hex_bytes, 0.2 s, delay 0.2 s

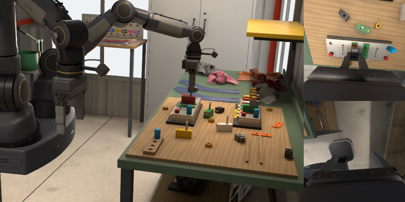R -192 358 1050, 0 100 0, -22 0 -98, 110. L 189 432 1791, 1 100 -1, -22 0 -98, 23. Base. Camera 562, 1 27 96, 100 -4 0

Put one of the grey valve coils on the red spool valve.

8008008008008008000008047FB847800800800D3B800800800
